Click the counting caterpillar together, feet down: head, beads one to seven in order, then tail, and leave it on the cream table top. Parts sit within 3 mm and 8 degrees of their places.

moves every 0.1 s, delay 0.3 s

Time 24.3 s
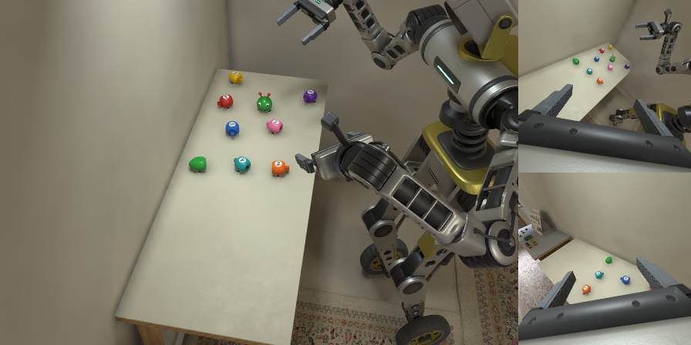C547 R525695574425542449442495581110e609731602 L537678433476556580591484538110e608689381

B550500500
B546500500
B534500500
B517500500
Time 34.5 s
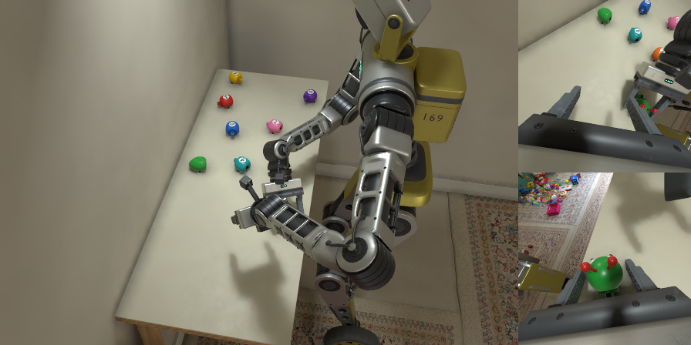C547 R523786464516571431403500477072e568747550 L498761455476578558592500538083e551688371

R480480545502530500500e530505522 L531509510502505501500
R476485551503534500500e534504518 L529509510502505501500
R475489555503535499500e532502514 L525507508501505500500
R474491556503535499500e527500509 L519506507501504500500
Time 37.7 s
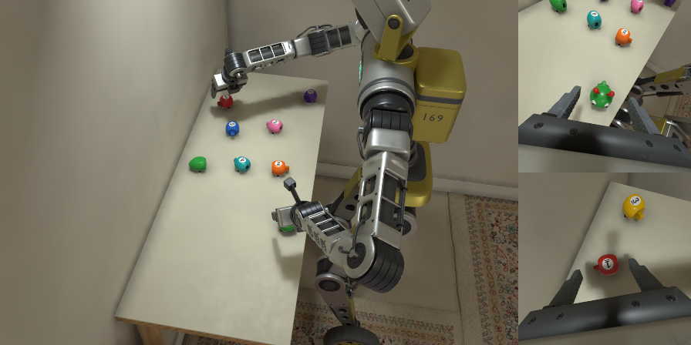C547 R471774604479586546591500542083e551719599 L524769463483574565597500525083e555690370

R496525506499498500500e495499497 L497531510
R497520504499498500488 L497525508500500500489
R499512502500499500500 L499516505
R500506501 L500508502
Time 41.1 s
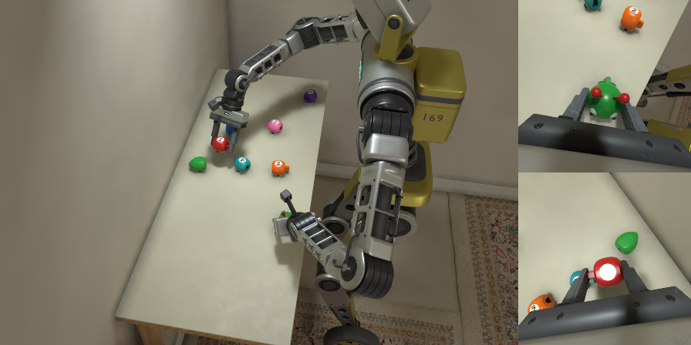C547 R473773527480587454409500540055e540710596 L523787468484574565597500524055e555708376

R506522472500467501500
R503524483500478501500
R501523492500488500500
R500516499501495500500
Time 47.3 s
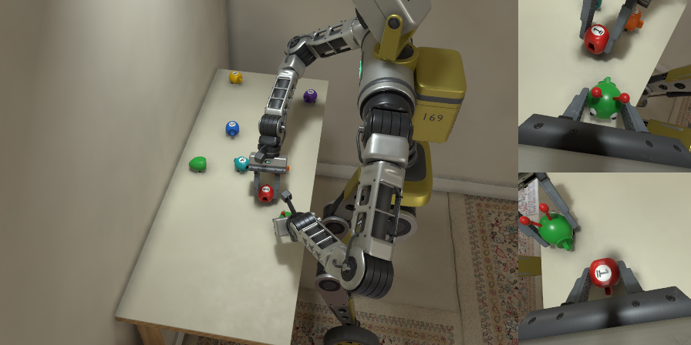C547 R510786490497587450400500505047e534716582 L523787468484574565597500524055e555708376

R504502494
hold
hold
hold
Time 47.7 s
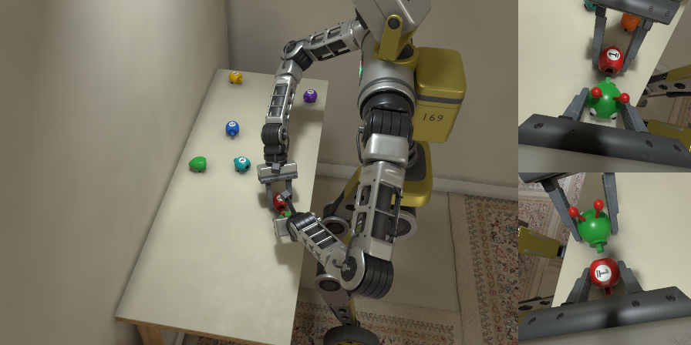C547 R519788484512587452403500476047e531716576 L523787468484574565597500524055e555708376

R500500497
R500500494
R501500492500501499500
R502500492
R503500491
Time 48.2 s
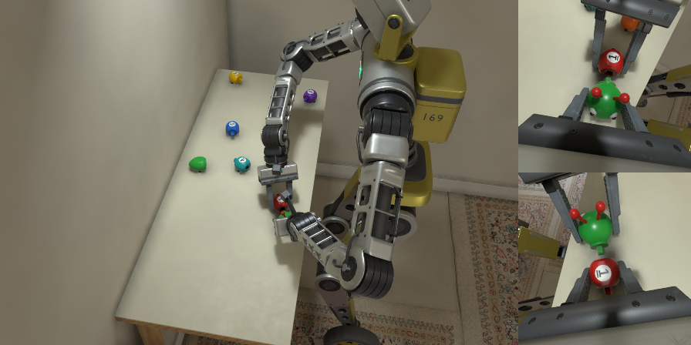C547 R519788483512587452403500476047e531717575 L523787469484574565597500524055e555708376

R503500490 L500500501
R503499486 L499500507
R502500486 L497500511
R504499482 L496499516
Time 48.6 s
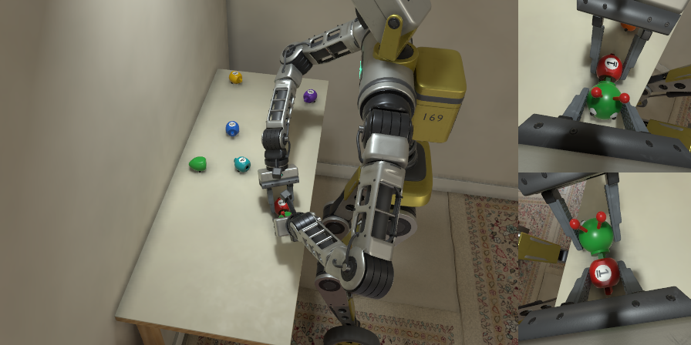C547 R520788479512587452403501477047e531717572 L522787468484574565597500524055e555708376

R505499479 L496499519
R505499479496500500500 L496499520
R505499480 L496499519
R503499486 L498499512
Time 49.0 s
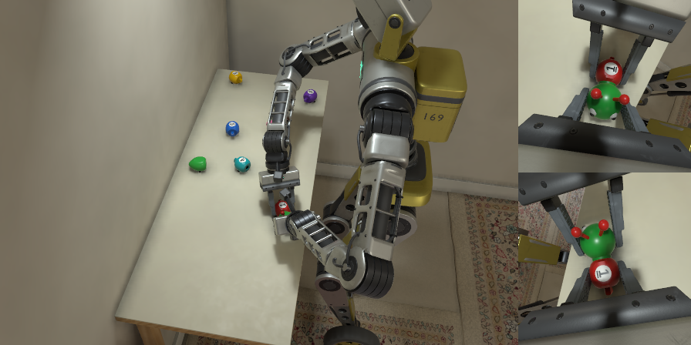C547 R520788478512588455403501477047e530717569 L522787469485576563597500524055e555709377

R502499494 L500499505
R501499499 L501499502
R500499503 L501500500
R500500504 L501501499
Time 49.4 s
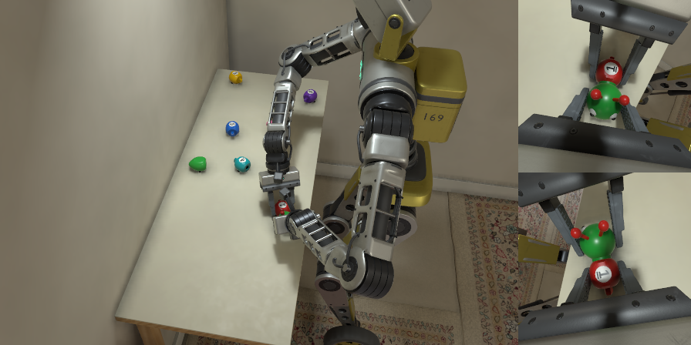C547 R520788477511589455403501477047e530717569 L522787469484577562597501524055e555709377

R499500503
hold
hold
R499499503499500500517
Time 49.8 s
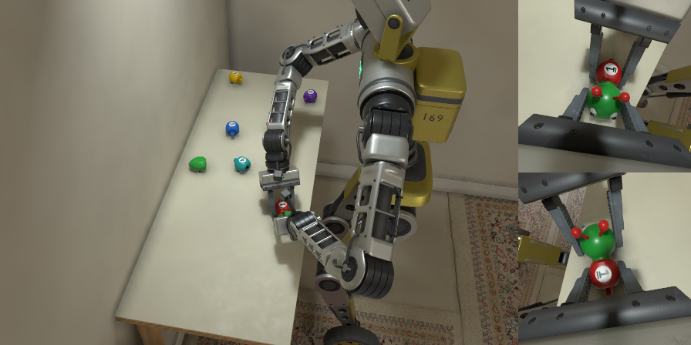C547 R520788478512587452403501477047e531718571 L522786469484574565597501524055e555708376

hold
R499498503
R499498502
R499495501
R499491503501502500514
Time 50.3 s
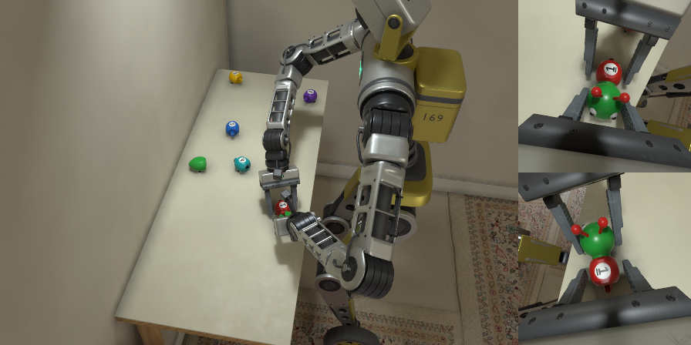C547 R520788478512586451403501477064e531718572 L522787469484574565597500524055e555708376

R498481511503512501500
R496473520504522501500
R496478525505531500500
R497489528506536499500
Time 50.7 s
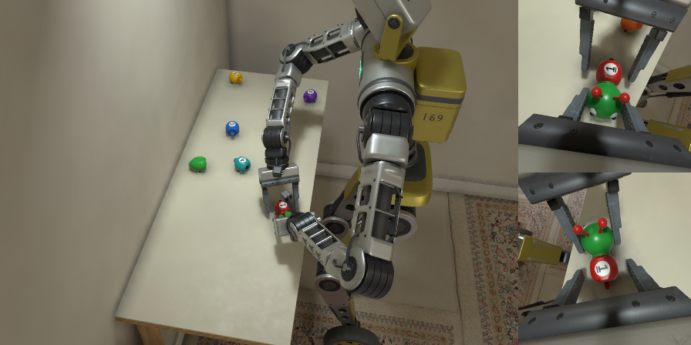C547 R520785479511587451402501478078e531717573 L522787469484574565597500524055e555708376

R498496529506538498500
R498499530506538497500
R500501531506539496500e514510508
R500502531506539496500
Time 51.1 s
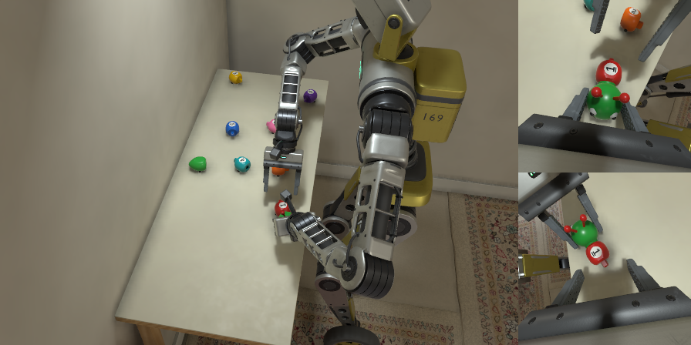C547 R518777489491590458402500520078e534715583 L522787468484574565597500524055e555708376

R500501531505538495500
R501499531504538494500
R502496531503537494500
R502495529502535494500
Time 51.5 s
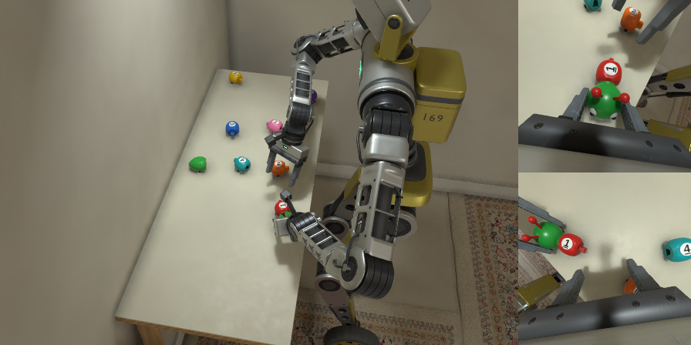C547 R518776503476594476429500570078e541720588 L522787468484574565597500524055e555708376

R502495524502530495500
R502495518501523496500
R501496512500514498500
R501498506500507499500
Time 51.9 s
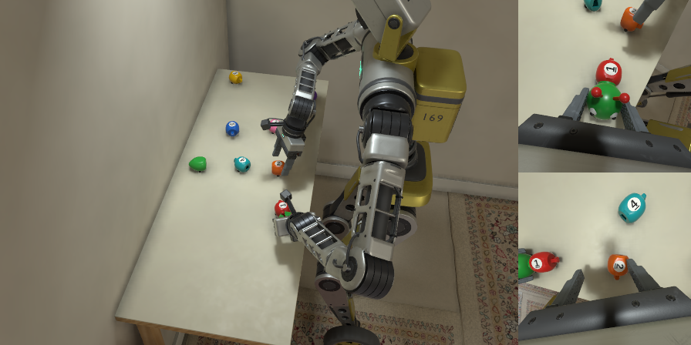C547 R518775516476597493477501597078e547723590 L522787468484574565597500524055e555708376

hold
hold
hold
hold
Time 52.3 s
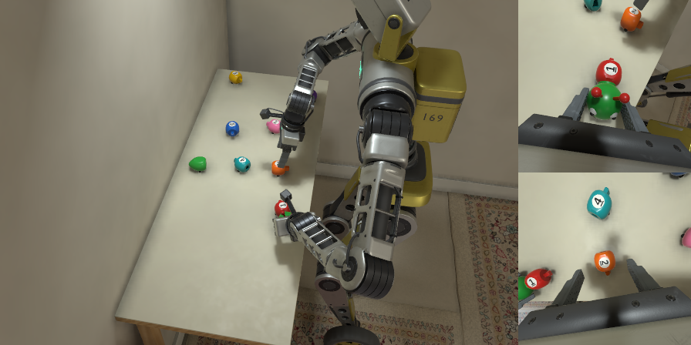C547 R519773522479598500501501600078e549724592 L522787468484574565597500524055e555708376

R499506500
R498513500
R497521499500499500500
R497527498
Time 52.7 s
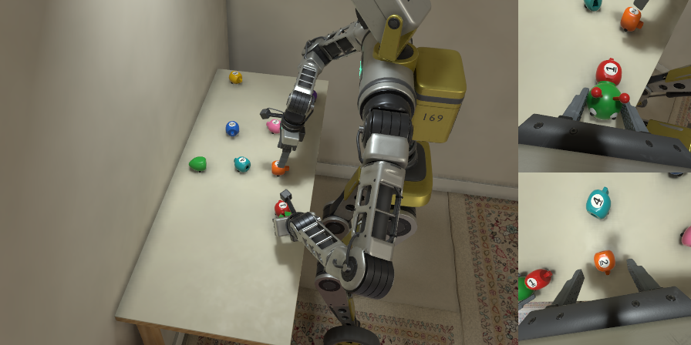C547 R519774522479598500501500600078e549724591 L522787468484574565597500524055e555708376

R497527499500499500500
R497522500500499500488
R499513499
R499506499
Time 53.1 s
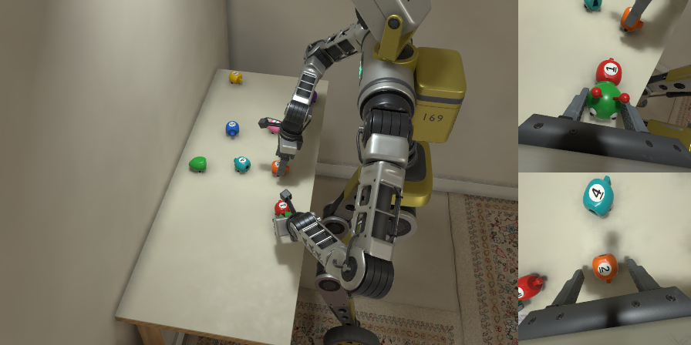C547 R518783521479598500500500600078e551726590 L522787468484574565597500524055e555708376

R499502500
hold
hold
R500500500500500500468
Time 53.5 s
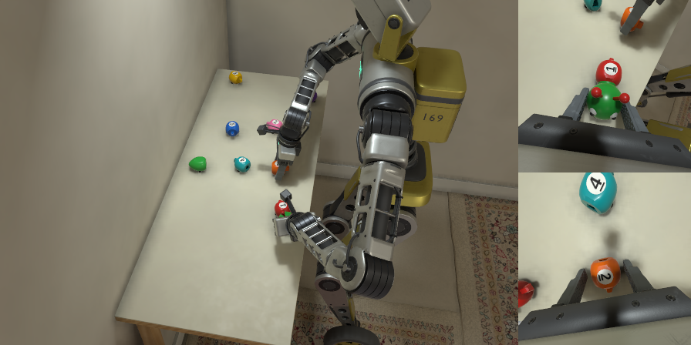C547 R517788521479598500499500600066e552728589 L522787468484574565597500524055e555708376

hold
hold
hold
hold
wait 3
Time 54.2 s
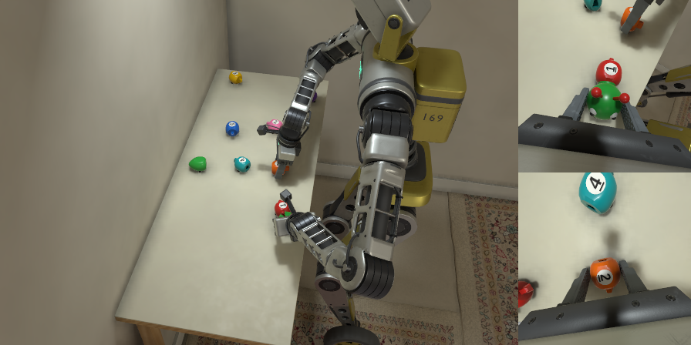C547 R517789521479598500499500600047e552728589 L522787468484574565597500524055e555708376

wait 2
R500497498500495500500
R499494496500489500500e492493502
R498494492500479500500e488489502
R499496487500469500500
R499497484500464500500
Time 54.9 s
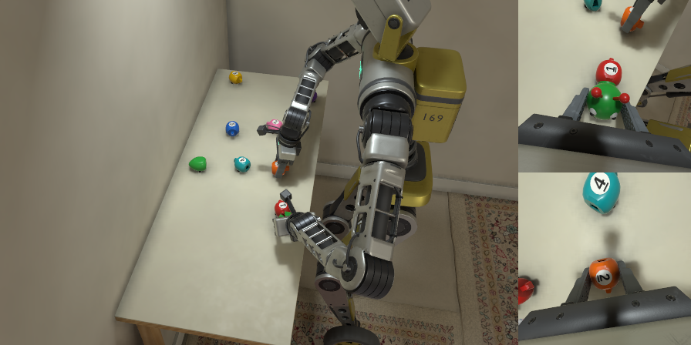C547 R517788521479598499494500600046e552728589 L522787468484574565597500524055e555708376

R498498483500463500500
R498500483500463500500
R498501483500463500500
R498500482500462500500
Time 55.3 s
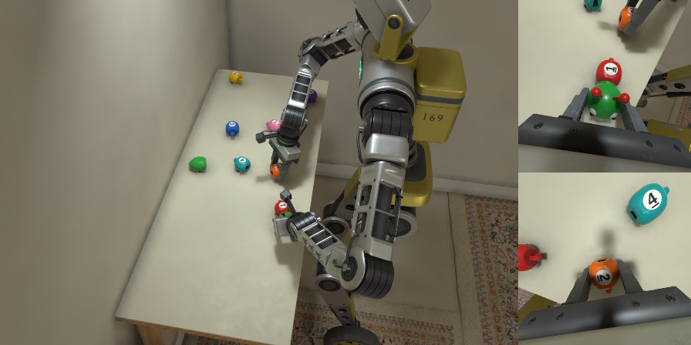C547 R516786515482598490450500587046e546723590 L522787468484574565597500524055e555708376

R499500482500462500500
R500501482500463500500
R499502482500464500500
R500502483500466500500
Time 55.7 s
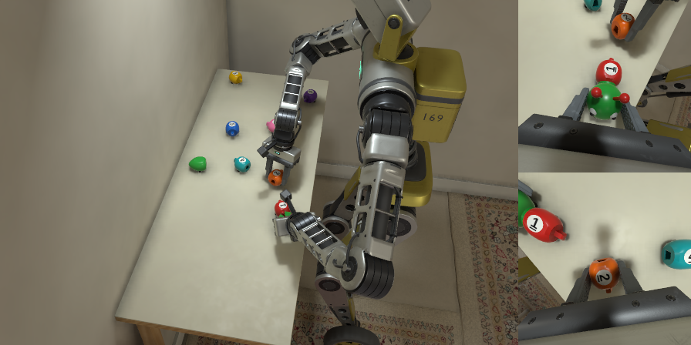C547 R515786507490598482411500546046e539718586 L522787468484574565597500524055e555708376

R501502483500470500500
R502503484500477500500
R502503486500484500500
R501502491500491500500
